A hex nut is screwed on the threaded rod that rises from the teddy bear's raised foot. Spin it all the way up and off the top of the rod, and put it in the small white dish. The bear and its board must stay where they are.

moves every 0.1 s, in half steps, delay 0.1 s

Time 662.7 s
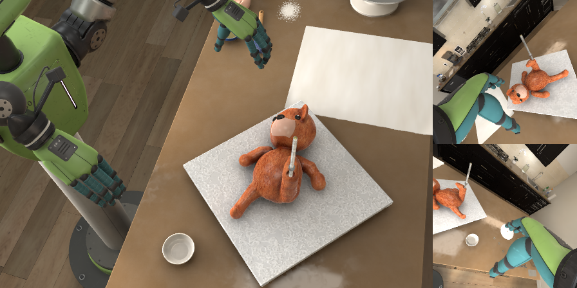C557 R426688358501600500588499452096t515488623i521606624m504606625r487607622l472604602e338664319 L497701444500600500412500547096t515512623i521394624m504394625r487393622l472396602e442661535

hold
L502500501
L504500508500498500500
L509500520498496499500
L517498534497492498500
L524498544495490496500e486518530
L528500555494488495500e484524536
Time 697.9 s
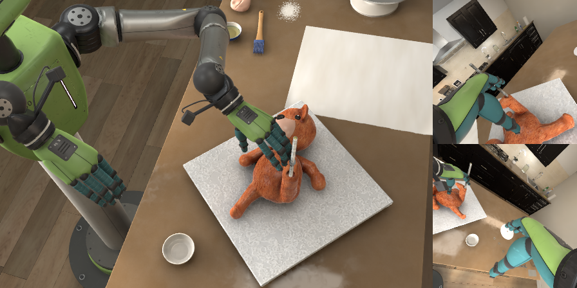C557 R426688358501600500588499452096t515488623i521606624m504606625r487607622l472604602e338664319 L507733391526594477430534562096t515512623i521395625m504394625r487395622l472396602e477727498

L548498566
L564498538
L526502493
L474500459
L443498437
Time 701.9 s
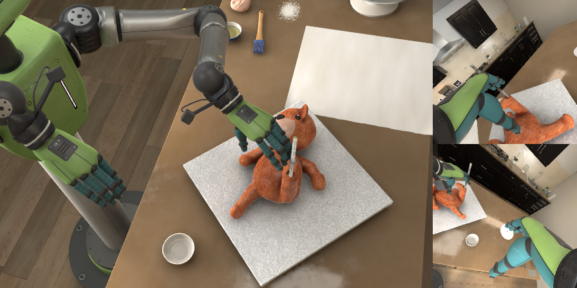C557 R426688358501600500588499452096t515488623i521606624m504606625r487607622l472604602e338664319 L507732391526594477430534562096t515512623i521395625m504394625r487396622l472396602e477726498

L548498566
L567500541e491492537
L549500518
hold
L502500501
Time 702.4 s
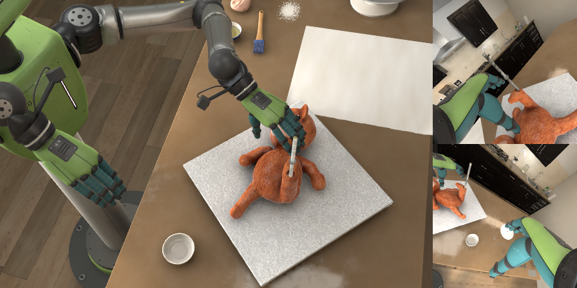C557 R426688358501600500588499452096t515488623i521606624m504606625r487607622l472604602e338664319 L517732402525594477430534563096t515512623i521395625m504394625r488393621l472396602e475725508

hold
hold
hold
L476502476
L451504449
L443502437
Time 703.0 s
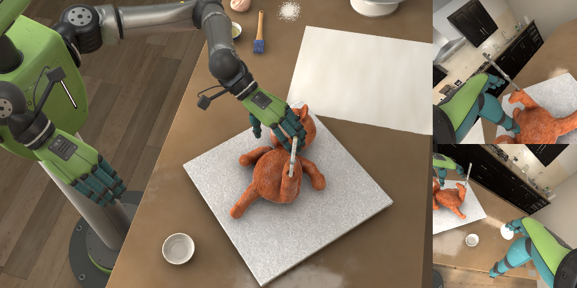C557 R426688358501600500588499452096t515488623i521606624m504606625r487607622l472604602e338664319 L516732400525594477430534563096t515512623i520396625m504394625r488393621l472396602e475726506

L449502445
L478502498
L511500554e491492557
L549498567
L566498539
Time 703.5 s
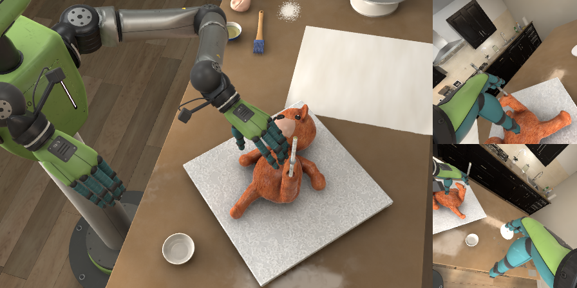C557 R426688358501600500588499452096t515488623i521606624m504606625r487607622l472604602e338664319 L508732396526594477430534563096t515512623i521395625m504394625r488393621l472396602e476726503

L526500493
L472500458
L444498438
L449500445
L477502497
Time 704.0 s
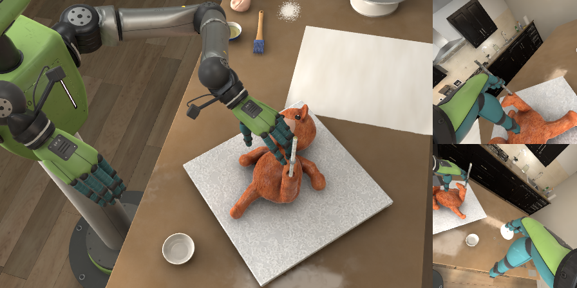C557 R426688358501600500588499452096t515488623i521606624m504606625r487607622l472604602e339664319 L510732394525594477430534562096t515512623i521396625m503396625r487393621l472396602e477726501

L511500554
L548498566e489492563
L564498538
L528498494
L472500458
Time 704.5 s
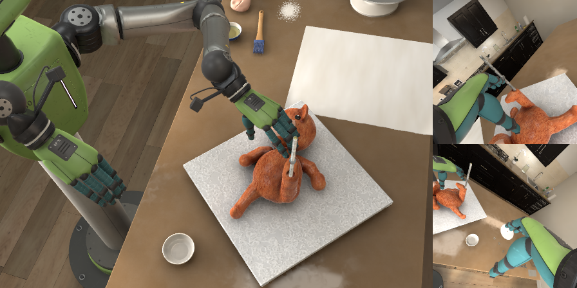C557 R426688358501600500588499452096t515488623i521606624m504606625r487607622l472604602e338664319 L515732401525594477430534563096t515512623i521395625m504394625r488393621l472396602e475726507

L444500438
L448500443
L475502496
L511500554e491494554
L549498567e489492563
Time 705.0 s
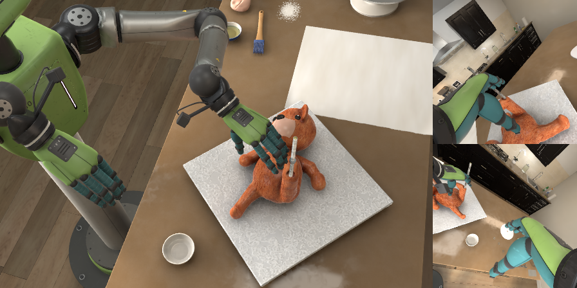C557 R426688357501600500588499452096t515488623i521606624m504606625r487607622l472604602e338664319 L506732392526594477430534563096t515512623i521395625m504394625r488393621l472396602e477727499

L564500538e492494532
L525502491
L472498458
L444498438
L448500443
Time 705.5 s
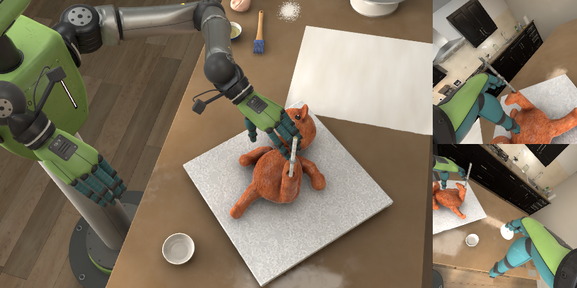C557 R426688358501600500588499452096t515488623i521606624m504606625r487607622l472604602e338664319 L513732397525594477430534563096t515512623i521397625m503394625r488393621l472396602e476726504

L477502497
L511500554
L548498566e488492560
L564500538e494490533
L526498493
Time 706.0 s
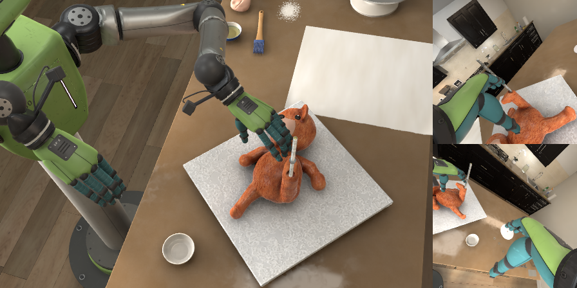C557 R426688358501600500588499452096t515488623i521606624m504606625r487607622l472604602e338664319 L511732400526594477430534563096t515512623i521395625m504394625r488393621l472396602e476726506

L472500458
L444498438
L448500443
L475502496
L511500554
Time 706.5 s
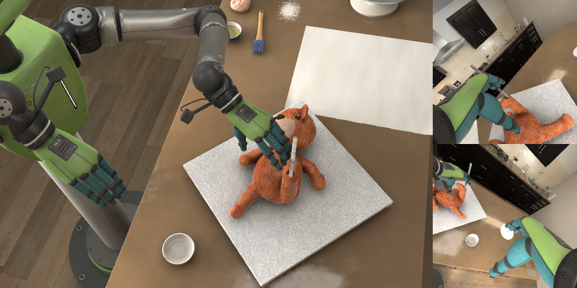C557 R426688358501600500588499452096t515488623i521606624m504606625r487607622l472604602e339664319 L507732391525594477430534562096t515512623i521395625m504394625r487394622l472396602e477726498

L549498567
L564500538e494492533
L526500493e502492494
L474498459e510498462
L444498438e511502445
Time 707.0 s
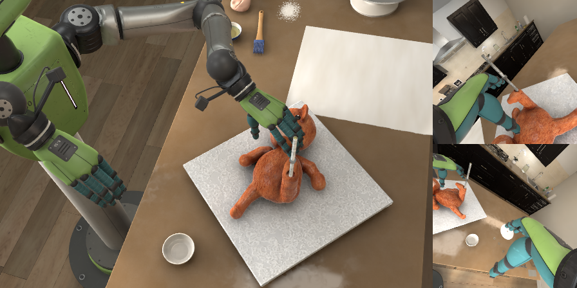C557 R426688358501600500588499452096t515488623i521606624m504606625r487607622l472604602e338664319 L516732400525594477430534563096t515512623i520397625m504394625r488393621l472396602e476725506

L448500443
L475502496
L511500554
L548498566
L564500538
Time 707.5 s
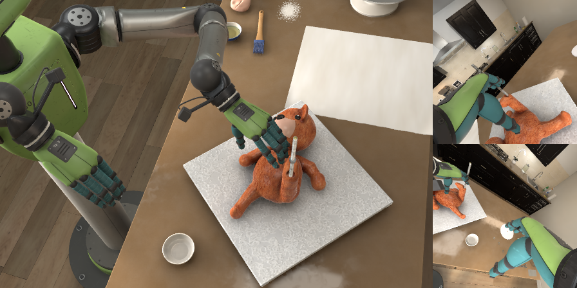C557 R426688358501600500588499452096t515488623i521606624m504606625r487607622l472604602e338664319 L508731396526594477430534563096t515512623i521395625m504394625r488393621l472396602e476726503

L526500493
L474498459
L444498438e512496446
L448500443
L475502496
